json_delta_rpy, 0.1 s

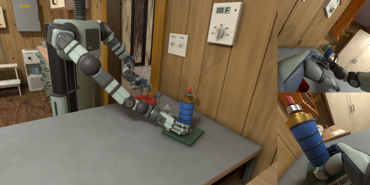R 729 -248 53, 81 50 -31, 52 -85 0, 51, tips 13 9 105, 17 72 106, 4 73 105, -11 73 102. L 469 -84 137, 14 -99 -3, -99 -14 0, 81, tips 13 10 103, 18 -89 104, 3 -89 105, -11 -90 102. Base. Camera 751 -984 470, -28 88 -37, 95 32 4

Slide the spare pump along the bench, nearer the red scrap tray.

{"right": {"position": {"x": -0.6, "y": -0.1, "z": 0.4}, "grip": 0.45}, "left": {"position": {"x": -0.3, "y": 0.0, "z": 0.1}}}
